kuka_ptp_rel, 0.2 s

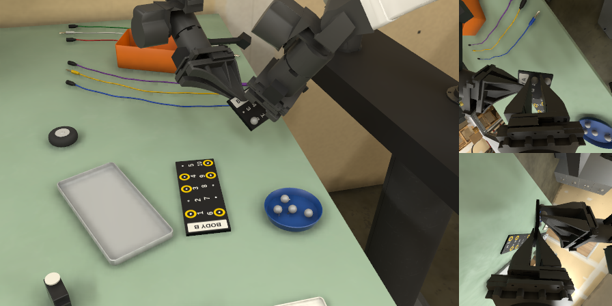R joints 12 47 68 61 32 -7, 448 -73 96, -15 84 -53, -28 47 84, 5. L joints 37 26 96 26 78 83, 407 -58 96, 28 -48 -83, -59 60 -54, 18. Camera 776 644 563, -32 -73 -60, -93 38 3

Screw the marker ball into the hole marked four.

R: GRIP(0.0)
L: PTP_REL {A1 0.00, A2 -0.99, A3 2.64, A4 -2.07, A5 -0.15, A6 10.35}
L: GRIP(13.1)
